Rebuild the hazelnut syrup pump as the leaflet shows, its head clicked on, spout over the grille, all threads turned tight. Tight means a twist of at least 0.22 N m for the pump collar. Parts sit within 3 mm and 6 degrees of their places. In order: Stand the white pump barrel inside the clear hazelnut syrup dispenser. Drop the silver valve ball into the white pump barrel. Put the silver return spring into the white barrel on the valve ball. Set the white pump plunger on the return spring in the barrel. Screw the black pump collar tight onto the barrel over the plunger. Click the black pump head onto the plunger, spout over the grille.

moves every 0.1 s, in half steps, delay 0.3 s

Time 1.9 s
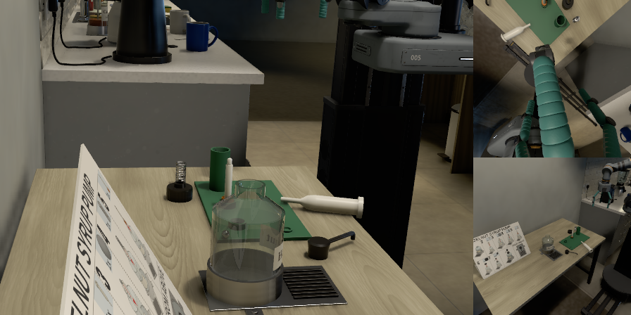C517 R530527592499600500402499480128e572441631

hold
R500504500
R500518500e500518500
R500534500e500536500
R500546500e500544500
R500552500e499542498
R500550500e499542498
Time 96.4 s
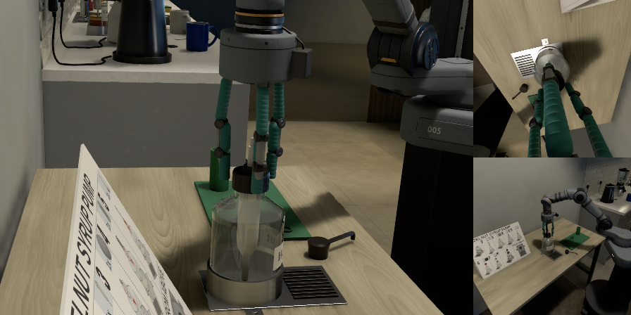C517 R510571464500600501440501420062e546485509

R500500500499454498500
R500500500500486500500
R500500500
hold
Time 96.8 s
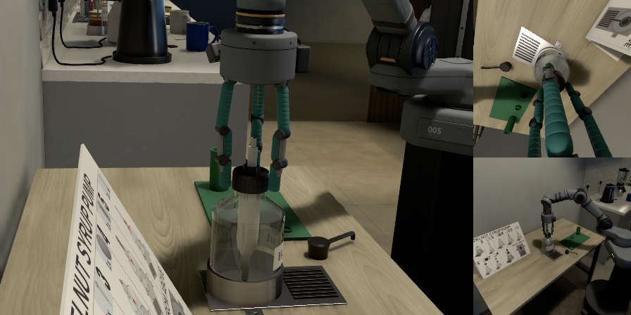C517 R510571465500600501493501400062e546486509

R500500500500500500486
hold
hold
hold
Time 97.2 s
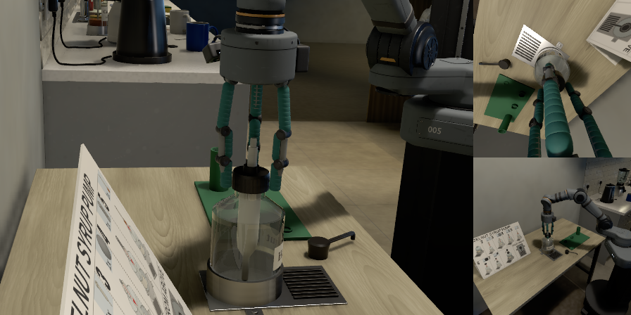C517 R510571465500600501494501400060e546486509

hold
hold
R501500502500506500500
R501500502500534500507
R501500502500566500500
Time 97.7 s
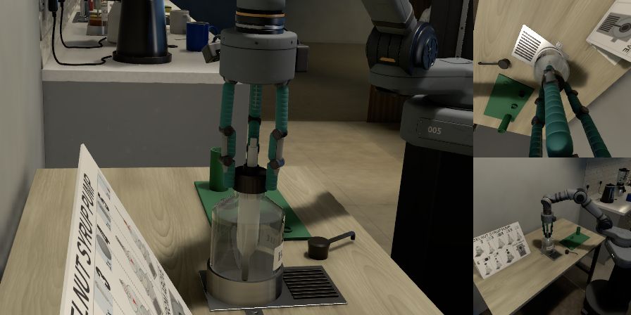C517 R510571464500600501494501400051e546486509

R501500502501590502500
R501500502501602502500
R501500502501608502506
R501500502501610502500
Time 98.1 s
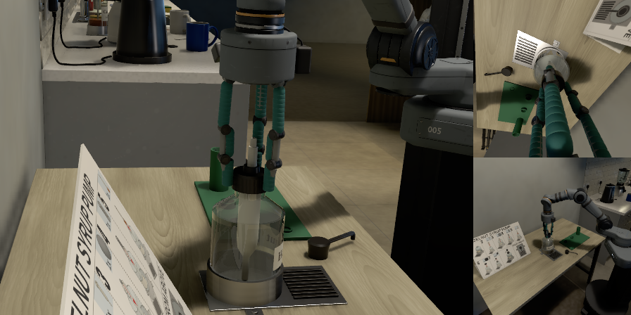C517 R510571464500600500461500408051e546485509

R501500502501610502500e499502498
R501500502503610501500
R501500502502608499500
R501500502501608502500
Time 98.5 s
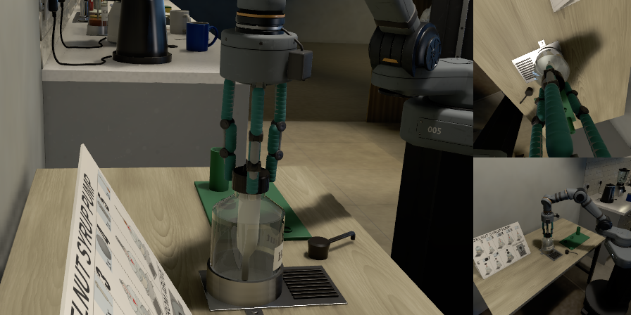C517 R510571464500600500406500465051e547485509

R501500502501608502500
R501500502503610501500
R501500502503610501500
R501500502501608502500
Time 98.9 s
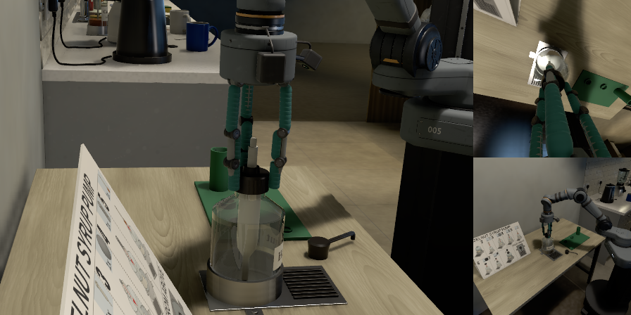C517 R510571464500600500411499545051e547484508

R499500503501608502500
R499500503503608501500
R499500503501608502500
R499500503501610502500
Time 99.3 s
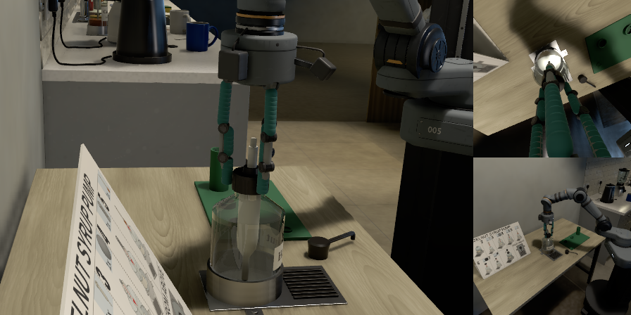C517 R510571464500600500474500597051e548483507

R501500502503608501500
R501500502503608501500
R499500503503608501500e502500496
R499500503503608501500
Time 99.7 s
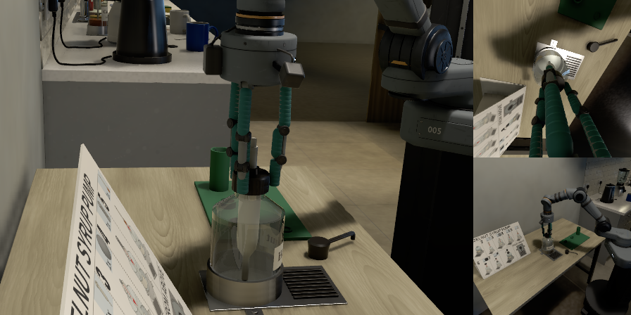C517 R510571464500600500553500585051e549483506

R499500503503610501500
R501500502503610501500
R501500502503608501500
R501500502503606501500
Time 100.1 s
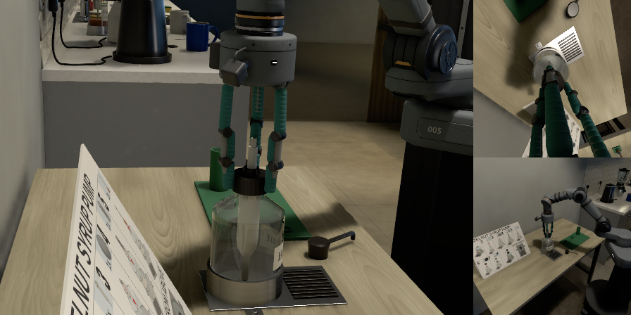C517 R510571464500600500598500518051e550482505

R501500502503596501500
R501500502503580501511
R501500502502546499500
hold
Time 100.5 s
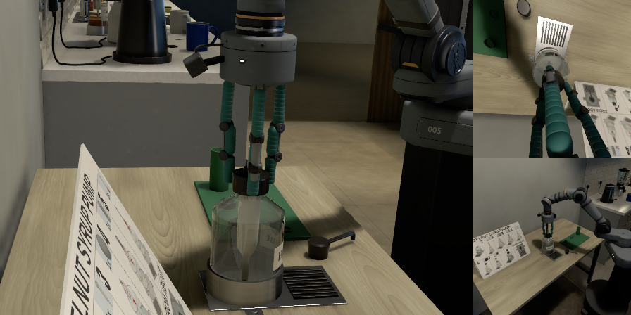C517 R510571464499600500581500441051e552482503

hold
R500500500503494501500
R500500500503466501500
R499500498500434500500
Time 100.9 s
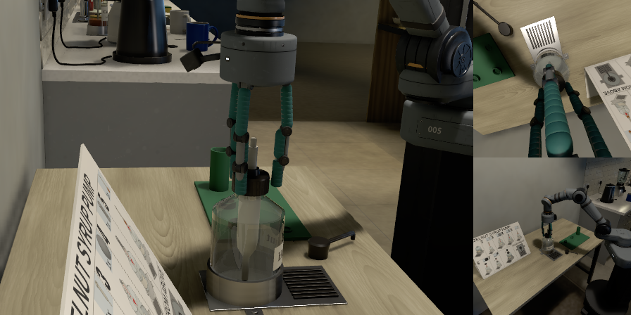C517 R510571465500600500561500420062e552482503

R500500500499410498500
R500500500499398498500
R500500500499394498500
R500500500499392498500
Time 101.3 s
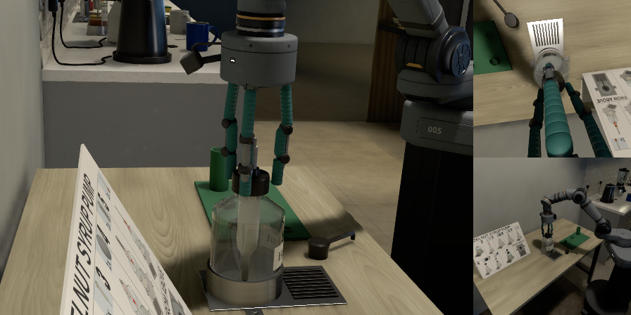C517 R510571464500600501584501446062e551483503

R500500500499392498500e490500514
R500500500500392500500
R499500503499390498500
R500500500499392498500
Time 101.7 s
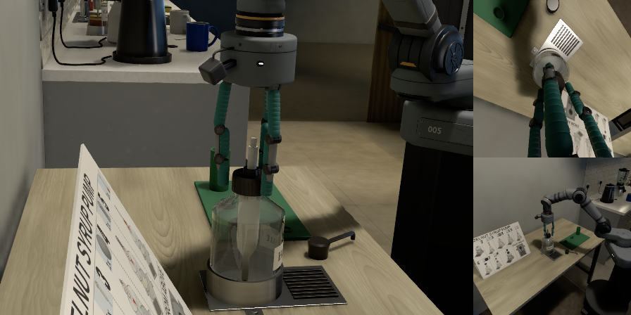C517 R511571464500600501597500524062e550483504

R500500500499394498500
R500500500499392498500
R500500500499392498500
R500500500499392498500
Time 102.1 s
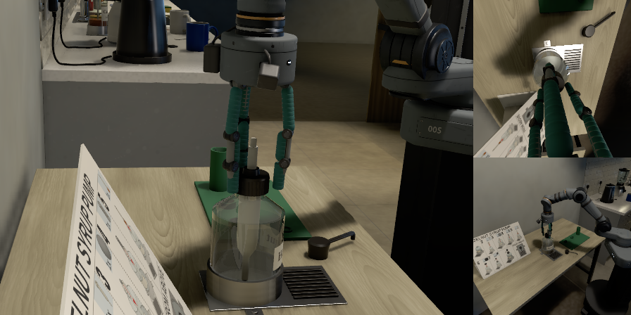C517 R510571464499600501548499588062e549483506

R500500500499392498500
R500500500500392500500
R500500500500392500500
R500500500501392497500
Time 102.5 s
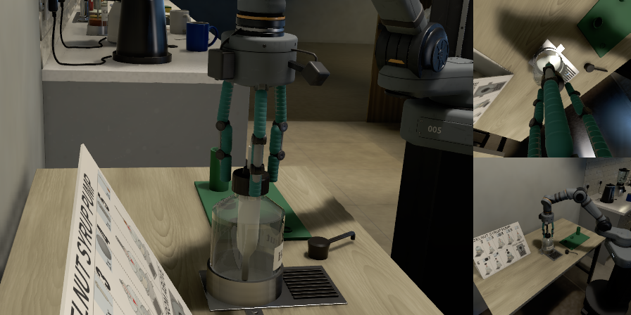C517 R510571465500600501468499595062e548483507

R500500500501392497500
R500500500499392498500
R501500502499392498500
R500500500499392498500
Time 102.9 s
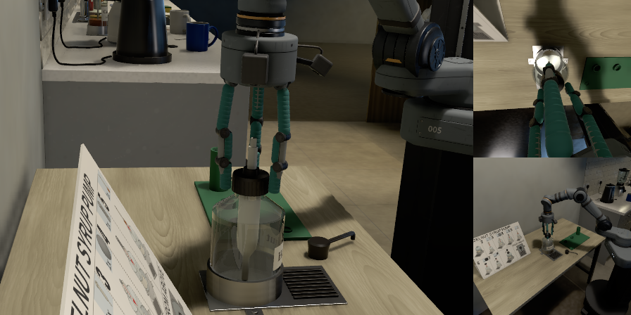C517 R510571465500600501409499540062e547484508

R500500500500392500500
R500500500500392500500
R500500500499392498500e493508504
R500500500499394498500
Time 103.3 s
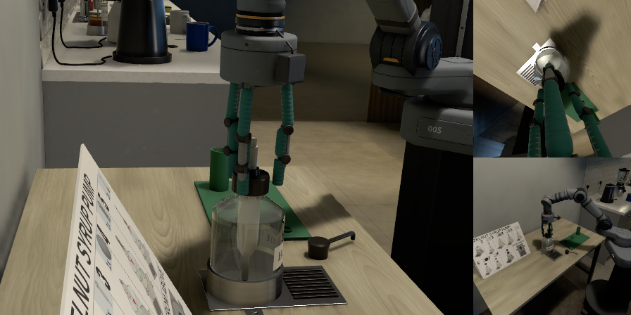C517 R510571465500600501408500460062e546485509

R500500500500404500500
R500500500500422500500
R502500499500454500500
hold
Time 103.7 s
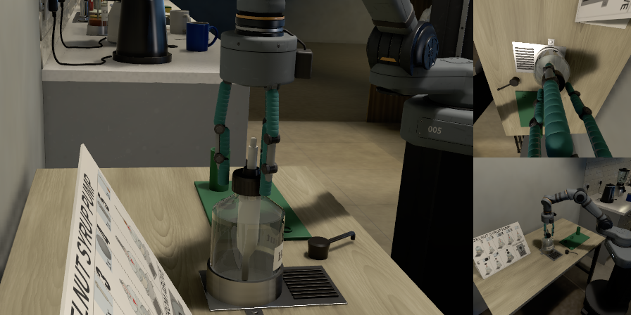C517 R510571465500600500466500406062e546486510

hold
hold
R500500500500500500486
hold
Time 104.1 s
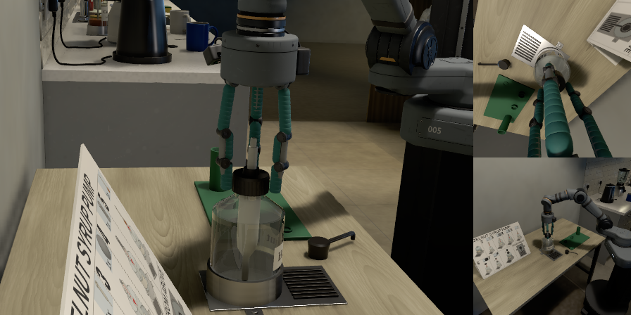C517 R511571465500600501494501400062e546486510

hold
R500500500
hold
hold
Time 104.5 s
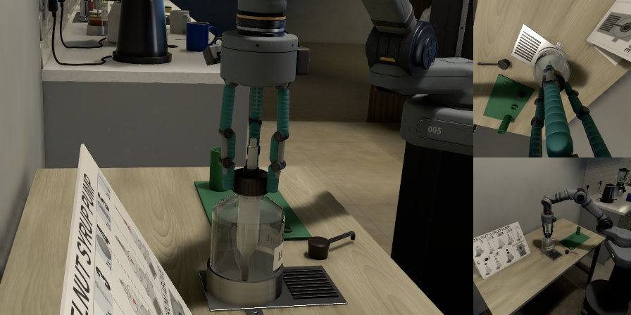C517 R510571464499600501494501400051e546486510

R501500502502506499500
R501500502502532499506
R501500502500562500500
R501500502500584500500
R501500502500596500500
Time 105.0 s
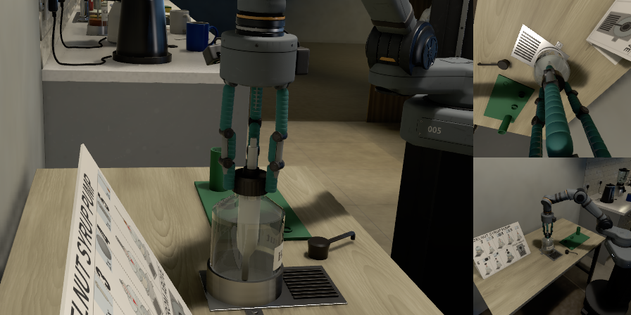C517 R510571464500600501489501401051e546486509

R501500502501602502500
R501500502501602502500e500502500
R501500502501602502500
R501500502501602502500
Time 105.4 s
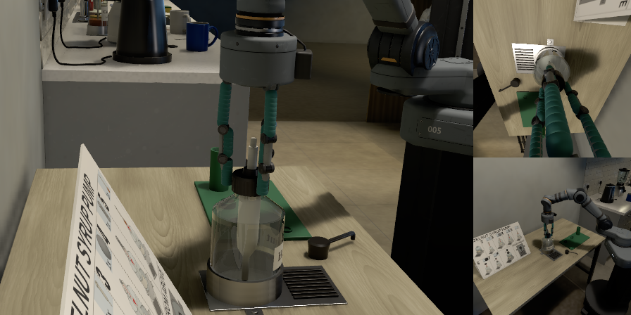C517 R510571464500600501431500428051e546485509

R501500502501602502500
R499500503503602501500
R499500503503604501500
R499500503501602502500
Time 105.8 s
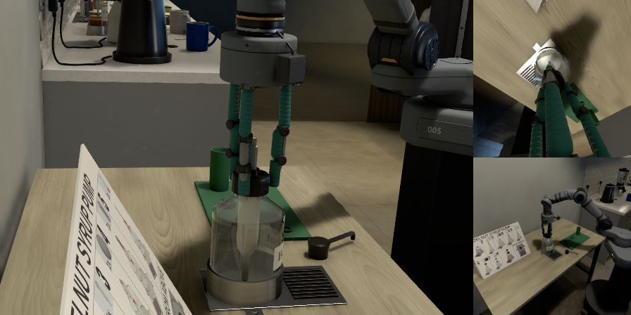C517 R510572464500600500400500497051e547485509

R499500503501602502500
R499500503501604502500
R499500503503604501500
R499500503503602501500
